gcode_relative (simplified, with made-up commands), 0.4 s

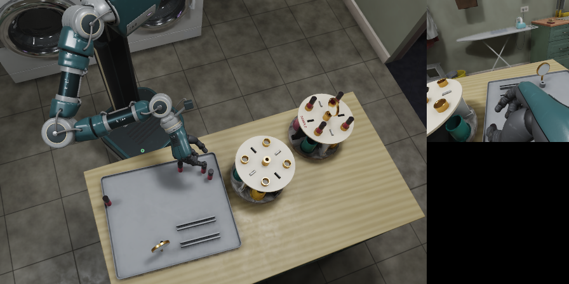R 564 -163 978, 58 42 -70, 60 -80 2, 16, tips 15 25 124, 15 69 125, 6 43 74, -10 40 66, -21 39 59. Base. Camera 853 -566 2175, -23 35 -91, 75 66 7

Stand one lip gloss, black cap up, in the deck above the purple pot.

G91 G1 X-57.5 Y-41.1 Z-40.7 A1.0 B-0.9 C-5.6 S17.8
